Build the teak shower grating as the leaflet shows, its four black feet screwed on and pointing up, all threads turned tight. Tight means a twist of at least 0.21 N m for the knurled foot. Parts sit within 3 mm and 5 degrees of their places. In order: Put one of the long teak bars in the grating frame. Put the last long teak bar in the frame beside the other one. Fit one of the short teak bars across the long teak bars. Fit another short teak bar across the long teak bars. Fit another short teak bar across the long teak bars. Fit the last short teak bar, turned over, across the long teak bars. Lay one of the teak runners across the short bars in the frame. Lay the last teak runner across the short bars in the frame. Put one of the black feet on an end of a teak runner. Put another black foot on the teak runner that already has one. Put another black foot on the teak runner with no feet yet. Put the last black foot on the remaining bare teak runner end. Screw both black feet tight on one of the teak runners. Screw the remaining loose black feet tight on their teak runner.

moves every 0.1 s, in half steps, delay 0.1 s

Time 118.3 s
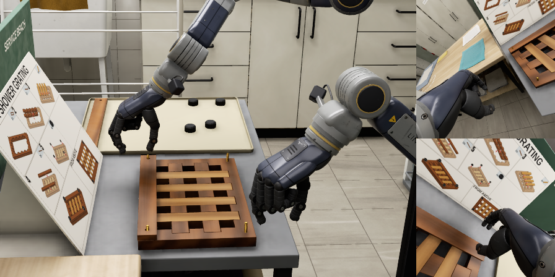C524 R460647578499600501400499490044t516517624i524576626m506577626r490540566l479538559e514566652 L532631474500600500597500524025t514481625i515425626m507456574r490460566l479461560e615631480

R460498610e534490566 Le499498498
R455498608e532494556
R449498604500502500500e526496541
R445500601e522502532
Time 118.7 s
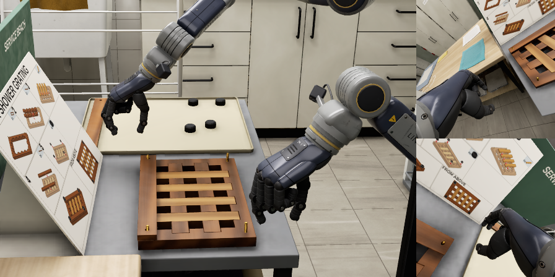C524 R451647602500600501400500490044t516517624i524576626m506577626r490540566l479538559e521564664 L532631474500600500597500524025t514481625i515425626m507456574r490460566l479461560e615631480

R440498599e516504522
R441500601500500500500
R443498600
R444500598
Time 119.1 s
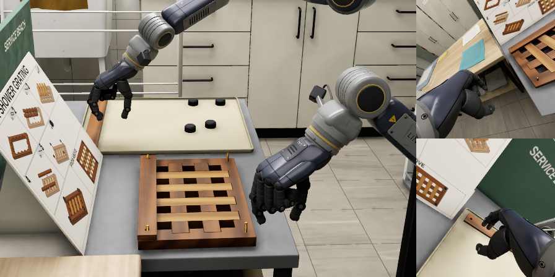C524 R438647624500600500400500491044t516517624i524576626m506577626r490540566l479538559e525567669 L532631474500600500597500524025t514481625i515425626m507456574r490460566l479461560e616631480

R449504589
R458512576e493538490
R472522553e492532486
R485530530e491530484
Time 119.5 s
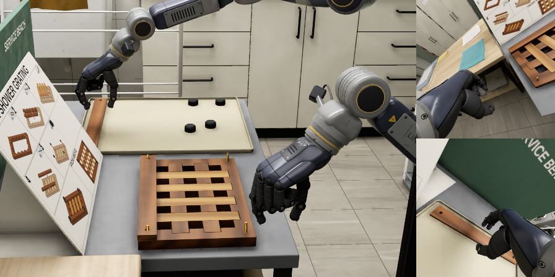C524 R427649642500600500400500491044t516517624i524576626m506577626r490540566l479538559e524575668 L532631475500600500597500524025t514481625i515425626m507456574r490460566l479461560e615631480

R494526516
R499516507
R502508504500502500500
hold
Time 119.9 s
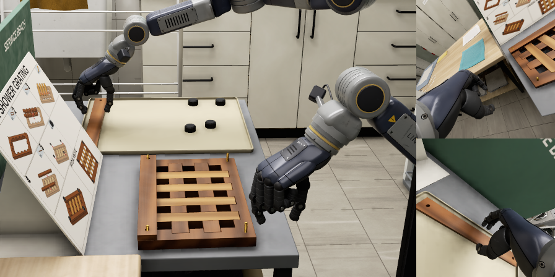C524 R425654645500600500400500491044t516517624i524576626m506577626r490540566l479538559e524579666 L532631475500600500597500524025t514481625i515425626m507456574r490460566l479461560e615631480

hold
hold
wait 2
R503496497
hold
